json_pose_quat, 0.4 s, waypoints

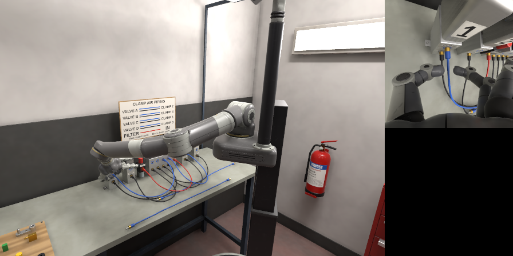R 719 143 115, 23 -58 -78, -56 -74 38, 18, tips 0 -21 158, 30 125 157, 0 19 160, -30 125 157. Base. Camera -36 1106 720, 29 -92 -27, -95 -30 2
{"arm": {"position": [0.719, 0.143, 0.115], "rotation": [0.263, 0.911, -0.247, 0.198], "gripper": 0.018, "thumb": [0.000, -0.021, 0.158], "index": [0.030, 0.125, 0.157], "middle": [0.000, 0.019, 0.160], "ring": [-0.030, 0.125, 0.157]}, "base": [0.000, 0.000, 0.000]}

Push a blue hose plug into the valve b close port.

{"arm": {"position": [0.647, 0.121, 0.134], "rotation": [0.267, 0.896, -0.302, 0.186], "middle": [0.000, 0.020, 0.160]}}
